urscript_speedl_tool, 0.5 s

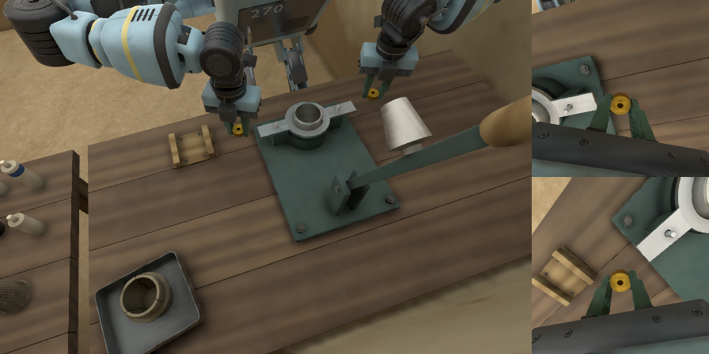R -84 516 409, 1 100 -1, 98 -1 -22, 27. L 249 515 515, 0 100 1, 99 0 -14, 27. Base. Camera 602, -3 88 48, 100 4 0

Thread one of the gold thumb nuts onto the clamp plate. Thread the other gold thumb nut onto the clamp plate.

speedl(in_tool([0.040, 0.081, -0.050, -0.01, 0.00, -1.73]), a=5) # right
rq_move(254) # right
speedl(in_tool([-0.033, -0.073, -0.051, 0.01, 0.00, -1.80]), a=5) # left
rq_move(254) # left
set_base([0.000, 0.000, 0.000])
